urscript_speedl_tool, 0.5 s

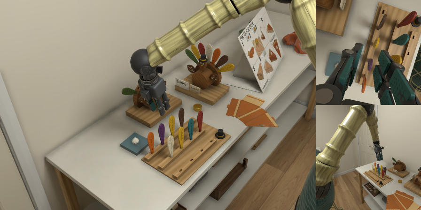R -26 772 1022, 19 95 23, 76 1 -65, 31. Base. Camera 966, -3 60 80, 100 4 0

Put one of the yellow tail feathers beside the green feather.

speedl(in_tool([0.019, 0.160, 0.058, 0.00, -0.48, 0.00]), a=5)
rq_move(184)
set_base([0.000, 0.000, 0.000])
